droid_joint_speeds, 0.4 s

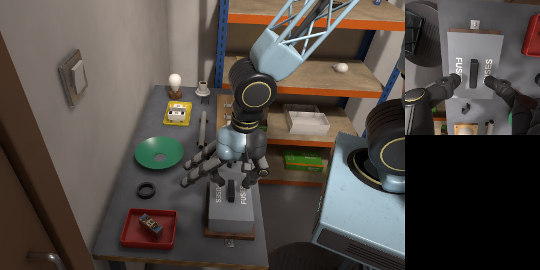R joints -6 4 23 144 -4 31 8, 383 171 127, 2 0 -100, 91 41 2, 41, tips 0 -33 176, 30 123 158, 0 32 178, -30 122 160. Torso joints 485. Camera 244 669 676, 33 -71 -62, -89 -45 3

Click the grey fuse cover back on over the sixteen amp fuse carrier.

[0.04, -0.39, -0.04, -0.10, 0.28, 0.48, -0.28, 0.54, 0.000, -0.023, 0.000, 0.000, 0.000, 0.000, 0.000, 0.022, 0.000, 0.000, 0.003, -0.003, 0.000]
